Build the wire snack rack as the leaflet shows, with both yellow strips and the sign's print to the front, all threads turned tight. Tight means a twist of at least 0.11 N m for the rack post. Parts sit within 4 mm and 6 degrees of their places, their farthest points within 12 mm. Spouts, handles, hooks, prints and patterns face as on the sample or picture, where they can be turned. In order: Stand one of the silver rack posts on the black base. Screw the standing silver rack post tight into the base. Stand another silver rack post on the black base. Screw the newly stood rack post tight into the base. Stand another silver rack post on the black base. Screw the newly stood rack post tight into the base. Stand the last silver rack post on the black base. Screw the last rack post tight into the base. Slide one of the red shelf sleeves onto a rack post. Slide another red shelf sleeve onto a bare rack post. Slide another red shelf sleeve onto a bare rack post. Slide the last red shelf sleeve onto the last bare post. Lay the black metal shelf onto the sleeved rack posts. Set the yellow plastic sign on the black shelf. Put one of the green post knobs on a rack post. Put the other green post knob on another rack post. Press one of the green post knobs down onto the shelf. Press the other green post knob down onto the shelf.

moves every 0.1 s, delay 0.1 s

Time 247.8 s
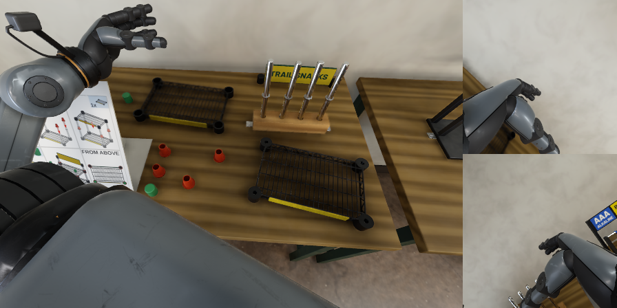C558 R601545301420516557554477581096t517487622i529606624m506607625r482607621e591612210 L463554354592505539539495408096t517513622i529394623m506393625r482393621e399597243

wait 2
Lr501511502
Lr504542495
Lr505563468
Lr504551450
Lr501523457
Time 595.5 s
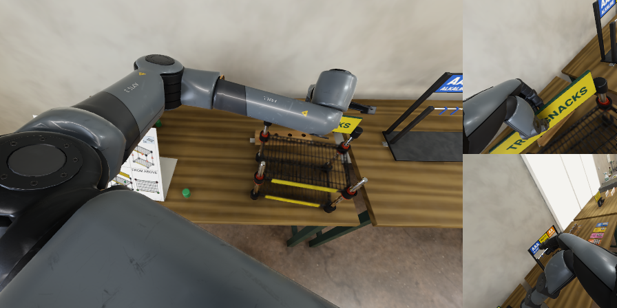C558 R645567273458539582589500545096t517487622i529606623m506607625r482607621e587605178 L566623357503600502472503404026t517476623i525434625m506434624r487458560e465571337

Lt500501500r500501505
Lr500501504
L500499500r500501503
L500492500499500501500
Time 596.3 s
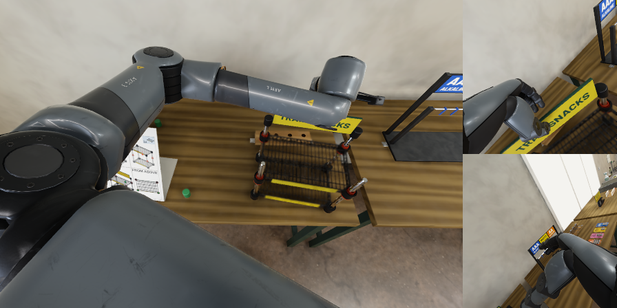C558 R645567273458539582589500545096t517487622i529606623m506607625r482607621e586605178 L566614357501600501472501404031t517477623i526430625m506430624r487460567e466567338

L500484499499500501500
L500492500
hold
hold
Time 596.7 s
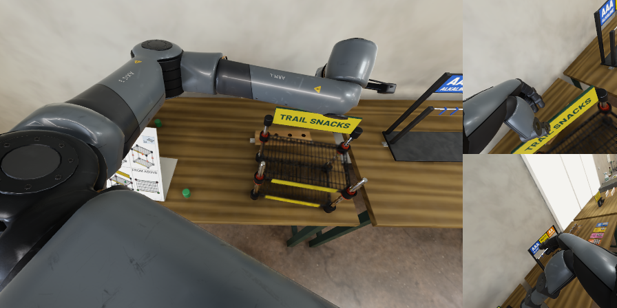C558 R645567273458539582589500545096t517487622i529606623m506607625r482607621e587605178 L566609356500600500472500404031t517477623i526430625m506430624r487460567e466565338

hold
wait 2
B497500500
B494500500
L499499499
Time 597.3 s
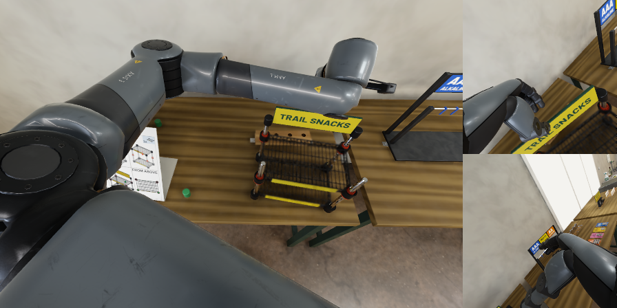C558 R645568273458539582589500545096t517487622i529606623m506607625r482607621e586605177 L566610356500600500472500404031t517477623i526430625m506430624r487460567e466565338

B503500497
B516500489
B530499477
R505504507 B543499467
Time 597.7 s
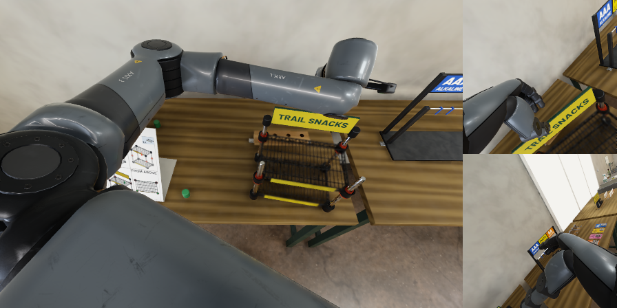C558 R646567274458538582589499545096t517487622i529606623m506607625r482607621e588605180 L566608357501600501471501404031t517477623i526430625m506430624r487460567e466565339

L506505506 B552498462
B557498460
B556498460
R500499497 B551498464
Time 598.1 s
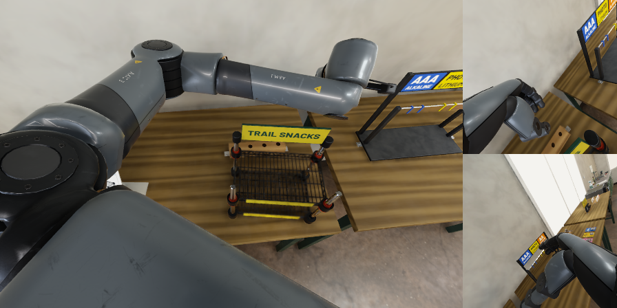C558 R645568273458539582589500545096t517487622i529606623m506607625r482607621e586605177 L566610356500600500472500404031t517477623i526430625m506430624r487460567e466565337

B544498469
B532499478
B519499490
R496498498 L496498498
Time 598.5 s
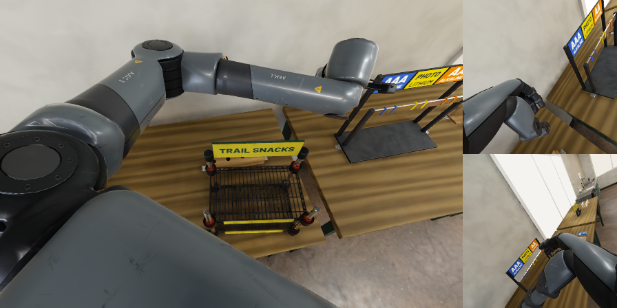C558 R645568273458539582589501545096t517487622i529606623m506607625r482607621e585605177 L566610356500600500472500404031t517477623i526430625m506430624r487460567e465565337

R495497497
L496497496
hold
hold
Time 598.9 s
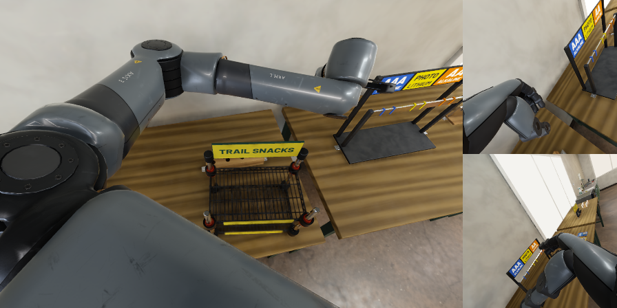C558 R645567274458539582589500545096t517487622i529606623m506607625r482607621e587605179 L566609357500600500472500404031t517477623i526430625m506430624r487460567e467565339

R503502503
hold
hold
L498498498
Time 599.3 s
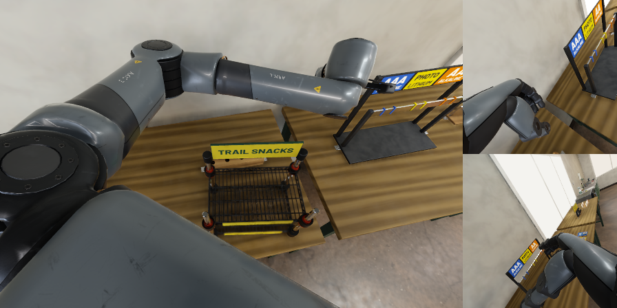C558 R645568273458539582589500545096t517487622i529606623m506607625r482607621e586605177 L566610356500600500472500404031t517477623i526430625m506430624r487460567e466565338

hold
L495502500500502499500t500505500i501494500m500494500
L486507501499507498500t500508500i501492500m500492500
L473512500498514497500
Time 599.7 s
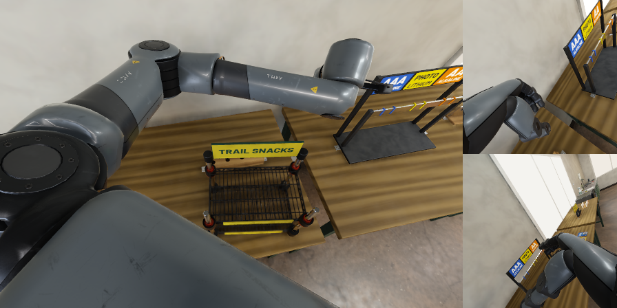C558 R645568273458539582589500545096t517487622i529606623m506607625r482607621e586605178 L563610357502600500467500406039t517481623i526425625m506425624r487460567e461566339

L458516498498520496500
L449518496497524495500
L446519496496525495500e426491484
L447520496495526495500e432481480
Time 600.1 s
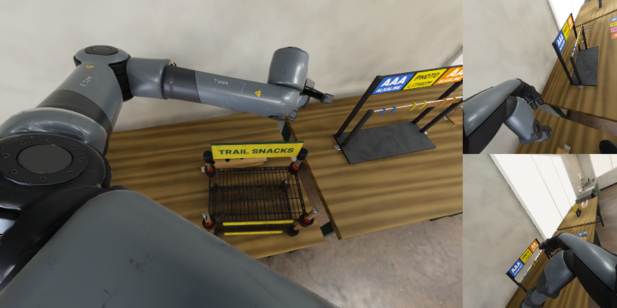C558 R645567273458539582589500545096t517487622i529606623m506607625r482607621e587605178 L544618355508599494438500421046t517485623i526422625m506422624r487460567e433566335

L449521497494526495500
L451521497493525496500
L452519498494524497500
L452518499494523497500
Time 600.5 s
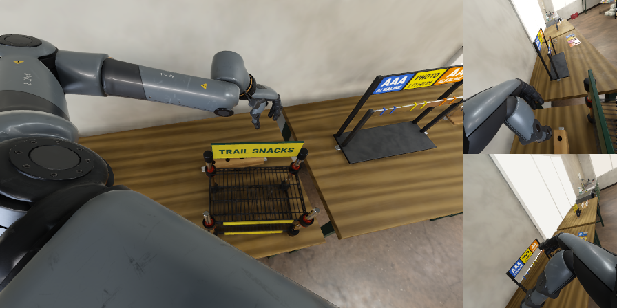C558 R645567273458539582589500545096t517487622i529606623m506607625r482607621e587605178 L522626353510598482414500449046t517485623i526422625m506422624r487460567e412554326

L454517500493522498500
L456516500493522499500
Re500499500 L455517498493523499500e492506493
L453519497492525500500
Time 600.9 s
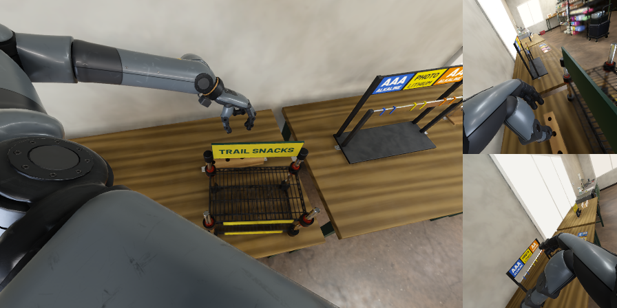C558 R645567273458539582589500545096t517487622i529606623m506607625r482607621e587605178 L502634353506595471402500480046t517485623i526422625m506422624r487460567e407549322

L451520496491526500500
L451519496491526500500
L450520496491526501500
L450520496491526503500
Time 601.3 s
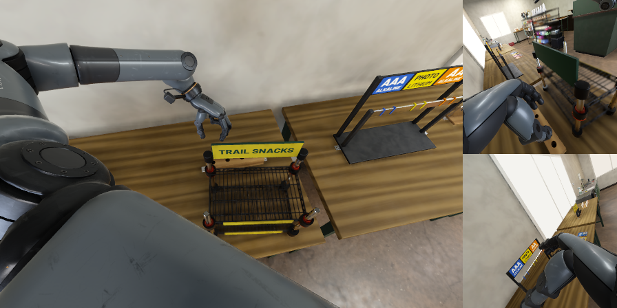C558 R645567273458539582589500545096t517487622i529606623m506607625r482607621e587605178 L484641352496592462401500513046t517485623i526422625m506422624r487460567e406554321

L451520496491526504500
L452519496492526504500
L451520496492526505500
L451520496493527506500e515513508
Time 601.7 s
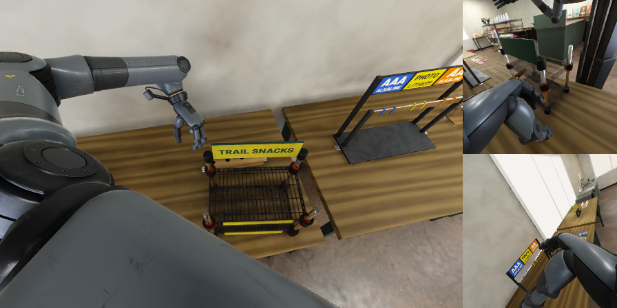C558 R645567273458539582589500545096t517487622i529606623m506607625r482607621e586605178 L459651350474586457415500553046t517485623i526422625m506422624r487460567e411563324

L451520495493527506500e515509508
L451519495494526506500e512510506
L451519495494526507500e509512503
L451519495495526508500e506512500
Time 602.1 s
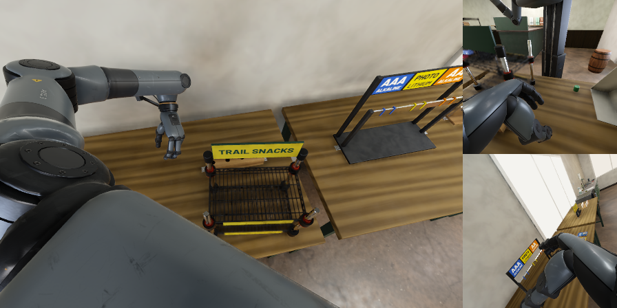C558 R645568273458539582589500545096t517487622i529606623m506607625r482607621e586605178 L439658349455581463437500578046t517485623i526422625m506422624r487460567e415567326

L451519495496526508500e504510500
L450520494496527509500
L451520495497527509500
L451520494498527508500
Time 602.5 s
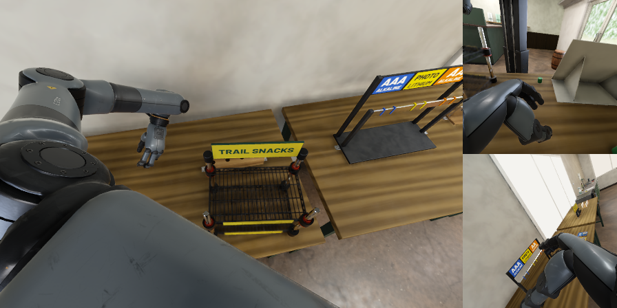C558 R645567273458539582589500545096t517487622i529606623m506607625r482607621e587605178 L414668347434573483476500597046t517485623i526422625m506422624r487460567e416572325

L451519494499526508500
L450519494500526509500
L449519494501526509500
L450519494501526509500
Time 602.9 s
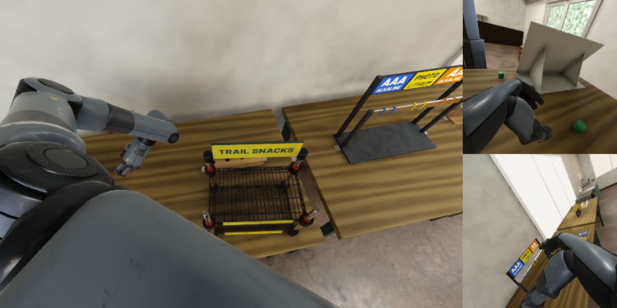C558 R645567273458539582589500545096t517487622i529606623m506607625r482607621e587605178 L392676345425565510514500599046t517485623i526422625m506422624r487460567e412574321

L452519494501526508500
L455519494502525507500
L464514496502519506500
L476509498502513504500
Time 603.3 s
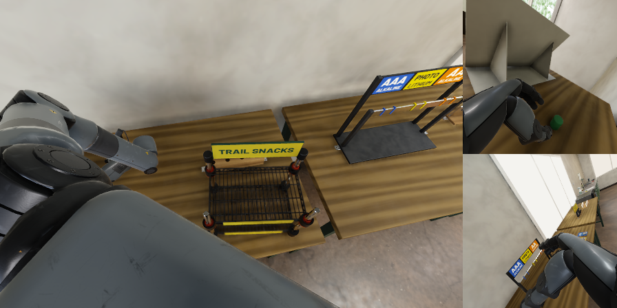C558 R645567273458539582589500545096t517487622i529606623m506607625r482607621e587605178 L375683343426558535543501590046t517485623i526422625m506422624r487460567e409577317

L488505500501508502500
L495502499
L499501500501501500500
hold
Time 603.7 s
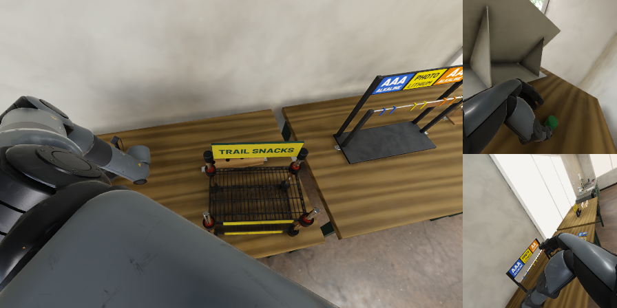C558 R645567273458539582589500545096t517487622i529606623m506607625r482607621e587605178 L370685343429556542551500586046t517485623i526422625m506422624r487460567e407579315

hold
L495505503
L489511506
L485515508
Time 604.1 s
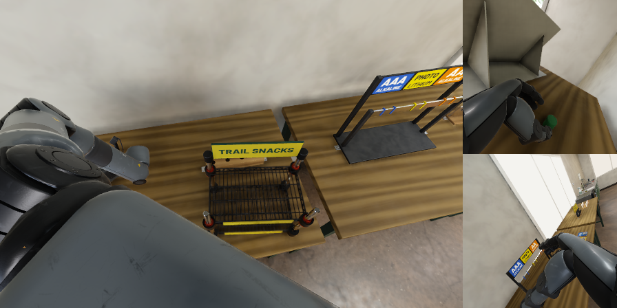C558 R645567273458539582589500545096t517487622i529606623m506607625r482607621e587605178 L368687345429556543551500586046t517485623i526422625m506422624r487460567e408580315

L483516510
L485513509
L489508506
L494504503
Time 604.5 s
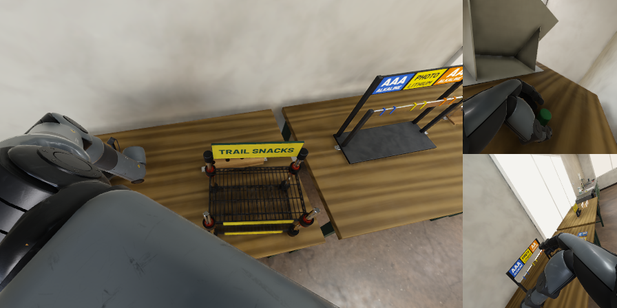C558 R645567273458539582589500545096t517487622i529606623m506607625r482607621e587605178 L362693348429556543551500586046t517485623i526422625m506422624r487460567e412588313

hold
hold
Lt500496500i500503500m500502500
Lt500494500i499505500m500504500
Li499506500m500504500
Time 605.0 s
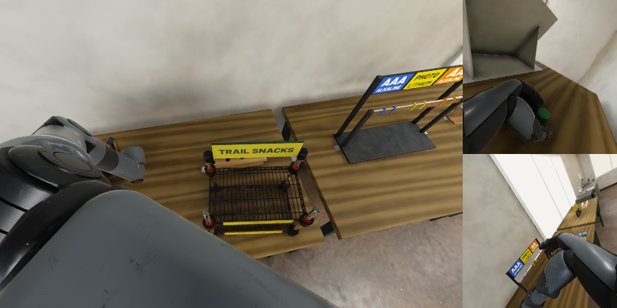C558 R645567273458539582589500545096t517487622i529606623m506607625r482607621e587605178 L361694349429556543551500586043t517483623i526424625m506423624r487460567e413589312

Lt500496500i499506499m500504500
Lt500497500i499506499m500504500
Lt500497500i500505500m500504500
Lt500497500m500504500
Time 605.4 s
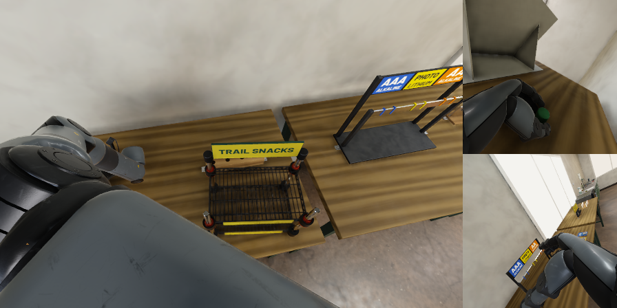C558 R645567273458539582589500545096t517487622i529606623m506607625r482607621e587605178 L361694349429556543551500586031t517478623i525431624m506428624r487460567e413589312

Lt500497500i500504500m500504500
Lt500496500i500505500m500504500
Lt500501500i500501500m500504500
Li500499500m500504500
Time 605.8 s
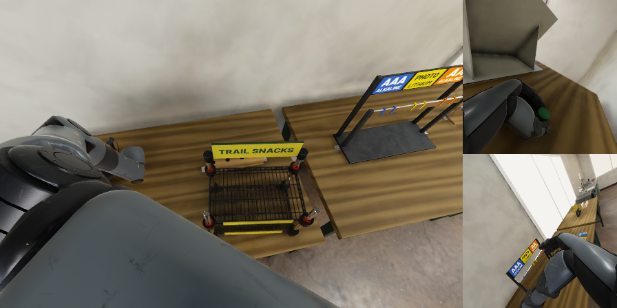C558 R645567273458539582589500545096t517487622i529606623m506607625r482607621e587605178 L361694349429556543551500586026t517476624i525434625m506433624r487460567e413589312

Lm500504500
Lm500502500
Lt500492499i500504499m500501499r500500499
Lt501486497i499507498m500503498r500500497
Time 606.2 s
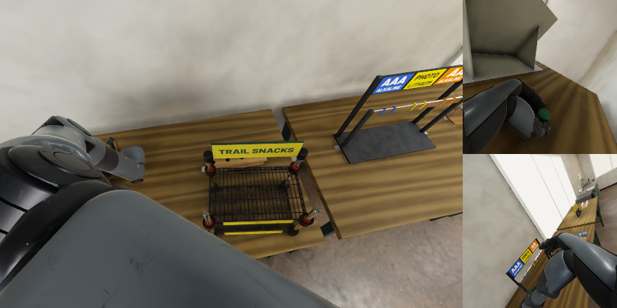C558 R645567273458539582589500545096t517487622i529606623m506607625r482607621e587605178 L361694349429556543551500586026t517478624i525434625m506436625r487460567e413589312

Lt500491498i500504499m500502499
Lt500492498i500505499m500504499r500500497
Lt501490498r500500497
Lt501489498i500506499m500505498r500500497
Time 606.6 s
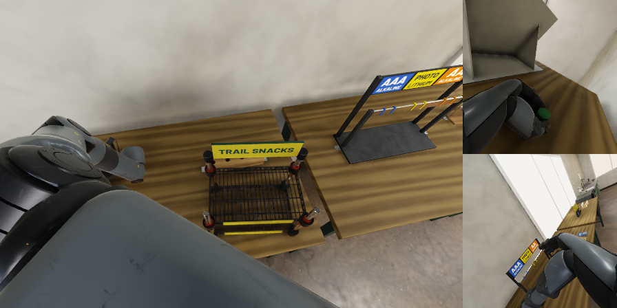C558 R645567273458539582589500545096t517487622i529606623m506607625r482607621e587605178 L361694349429556543551500586023t517475623i525435624m506436624r487460563e413589312

Lt501488498i499507499m500506498r500500497
Li499508498r500500497
L500498500t501487497
L500490500m500506498r500499498
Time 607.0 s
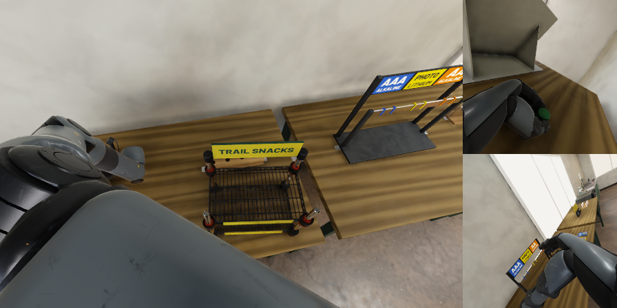C558 R645567273458539582589500545096t517487622i529606623m506607625r482607621e587605178 L361694349429556543551500586022t517475624i525436625m506436624r487460560e413589312

L503480500500502500500t502486497r500499498
L513471501500506500500
L525467503500511501500t502484496i499508498m500507498r500499499
L536470505500517501500t502483495i499509497m500507497
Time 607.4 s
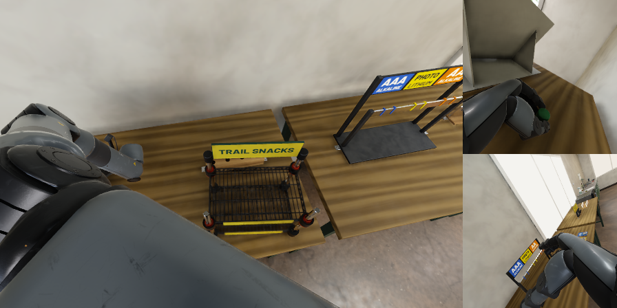C558 R645567273458539582589500545096t517487622i529606623m506607625r482607621e587605178 L365684349432556547557500582022t517475624i525436625m506437624r487459557e406576314

L543476506500521501500r500499499
L546478507500522501500
L546479508500522501500
L546479508500522500500
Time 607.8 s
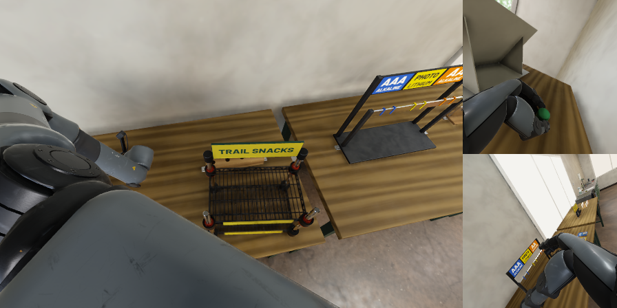C558 R645567273458539582589500545096t517487622i529606623m506607625r482607621e587605178 L381674352446556563576500565021t517474623i525436625m506437624r486458556e403568315

L546479507500522500500
L546479507500522501500
L545479508500522501500
L545479508500522501500
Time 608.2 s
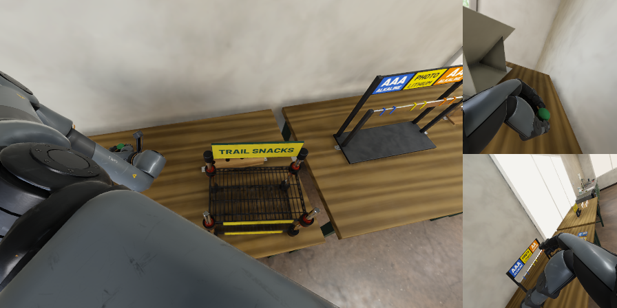C558 R645567273458539582589500545096t517487622i529606623m506607625r482607621e587605178 L404663356473556578594500533021t517474623i525436624m506437624r486457556e401561315

L545479508500522501500
L545479509500523501500
L545479509500522500500
L545479509500522500500e500488502
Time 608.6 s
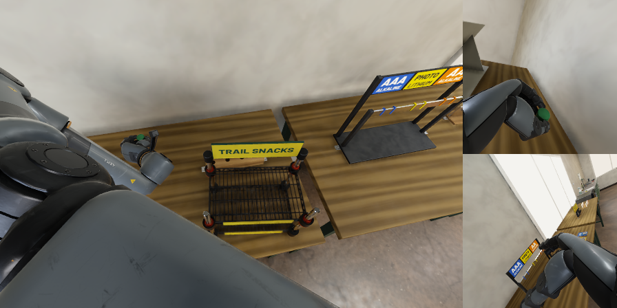C558 R645567273458539582589500545096t517487622i529606623m506607625r482607621e587605178 L422655360496556583600500504021t517474623i525436624m506437624r486457556e401558315

L545478509500522501500e502489503
L545478509500522501500e501488502
L544479510500522500500
L544479510500522500500
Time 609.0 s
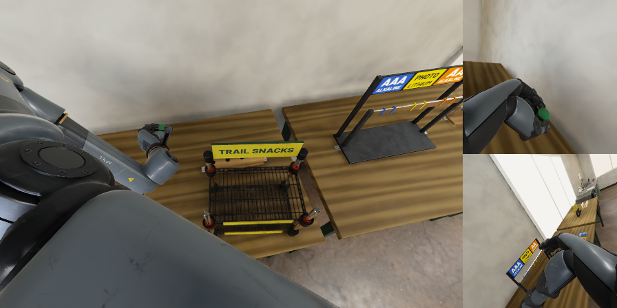C558 R645567273458539582589500545096t517487622i529606623m506607625r482607621e587605178 L443645363523556579596501472021t517474623i525436624m506437624r486457556e401554316

L544478510500522500500
L545478510500522500500
L544479510500522500500
L545478511500522500500
